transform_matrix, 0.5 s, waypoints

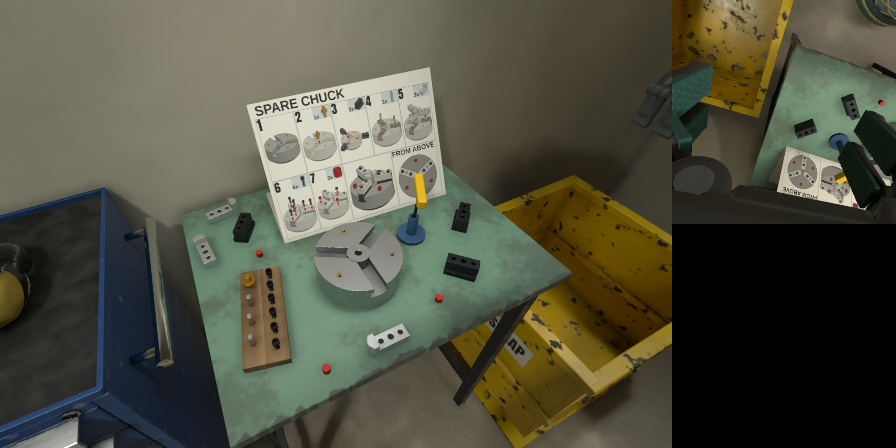R 433 -574 327, 5 -2 -100, 8 100 -1, 112. Camera 297 52 582, 61 -34 -71, -52 -85 -4
matrix: -0.996 0.081 0.045 0.433 0.080 0.997 -0.016 -0.574 -0.046 -0.012 -0.999 0.327; gripper: 0.112

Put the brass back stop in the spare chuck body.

matrix: -0.968 0.111 0.226 0.526 0.121 0.992 0.029 -0.577 -0.221 0.055 -0.974 0.320
